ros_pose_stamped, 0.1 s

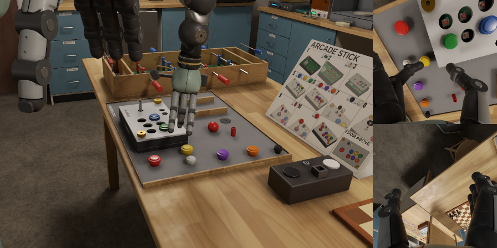R 492 -265 417, 0 0 -100, 0 100 0, 126, tips 0 -75 145, 23 74 147, 0 74 147, -23 74 147. L 446 294 107, -11 -6 -99, -22 97 -3, 41, tips 0 30 145, 23 -100 131, 0 -28 146, -23 -99 132. Base. Camera 655 -545 507, -20 88 -44, 97 23 2
right_pose: {position: {x: 0.4925, y: -0.2654, z: 0.4173}, orientation: {x: 0.000, y: -1.000, z: 0.001, w: 0.001}}
right_gripper: {position: 0.1261}
right_thumb: {thumb_x: 0.0000, thumb_y: -0.0753, thumb_z: 0.1451}
right_index: {index_x: 0.0230, index_y: 0.0736, index_z: 0.1467}
right_middle: {middle_x: 0.0000, middle_y: 0.0736, middle_z: 0.1467}
right_ring: {ring_x: -0.0230, ring_y: 0.0736, ring_z: 0.1467}
left_pose: {position: {x: 0.4464, y: 0.2940, z: 0.1071}, orientation: {x: 0.112, y: -0.992, z: 0.022, w: 0.060}}
left_gripper: {position: 0.0411}
left_thumb: {thumb_x: 0.0000, thumb_y: 0.0303, thumb_z: 0.1452}
left_index: {index_x: 0.0230, index_y: -0.1003, index_z: 0.1313}
left_middle: {middle_x: 0.0000, middle_y: -0.0285, middle_z: 0.1462}
left_ring: {ring_x: -0.0230, ring_y: -0.0992, ring_z: 0.1322}
base: {forward: 0.0000, left: 0.0000, turn_left: 0.000}

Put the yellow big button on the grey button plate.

right_pose: {position: {x: 0.4929, y: -0.2655, z: 0.4171}, orientation: {x: 0.000, y: -1.000, z: 0.000, w: 0.000}}
left_pose: {position: {x: 0.4638, y: 0.2767, z: 0.1051}, orientation: {x: -0.031, y: -0.998, z: 0.000, w: 0.061}}
left_thumb: {thumb_x: 0.0000, thumb_y: 0.0308, thumb_z: 0.1449}
left_index: {index_x: 0.0230, index_y: -0.1035, index_z: 0.1281}
left_middle: {middle_x: 0.0000, middle_y: -0.0286, middle_z: 0.1461}
left_ring: {ring_x: -0.0230, ring_y: -0.1032, ring_z: 0.1283}
base: {forward: 0.0001, left: -0.0001, turn_left: 0.000}
